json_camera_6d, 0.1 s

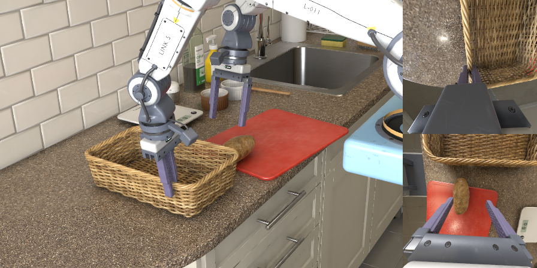R 64 -41 1387, -10 96 26, -77 -24 59, 80. L -62 113 1157, 14 84 52, 56 -50 66, 8. Camera 641, -4 -91 -40
{"right": {"position": [0.064, -0.041, 1.387], "rotation": [-0.626, 0.141, -0.767, -0.773, -0.235, 0.589], "gripper": 0.080}, "left": {"position": [-0.062, 0.113, 1.157], "rotation": [-0.814, -0.200, 0.545, 0.563, -0.499, 0.659], "gripper": 0.008}}

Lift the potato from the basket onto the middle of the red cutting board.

{"right": {"position": [0.068, -0.039, 1.385], "rotation": [-0.627, 0.141, -0.767, -0.773, -0.235, 0.589], "gripper": 0.080}, "left": {"position": [-0.062, 0.113, 1.157], "rotation": [-0.815, -0.199, 0.545, 0.563, -0.498, 0.660], "gripper": 0.006}}
